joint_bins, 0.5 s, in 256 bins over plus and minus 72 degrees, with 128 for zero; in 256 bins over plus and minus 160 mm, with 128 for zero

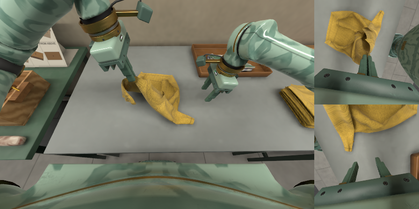R joints 83 53 -69 124 126 -119 19, 424 -204 921, 0 9 -100, 100 0 0, 51. L joints 95 30 -60 120 148 -132 49, 398 78 1040, -1 -20 -98, -100 0 1, 2. Torso joints 255. Base. Head 0 60. Camera 168 0 1271, 50 0 -87, 0 -100 0

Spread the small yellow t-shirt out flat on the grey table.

122 129 134 130 125 138 122 118 130 128 130 127 129 129 127 6 128 128 128 128 128 128
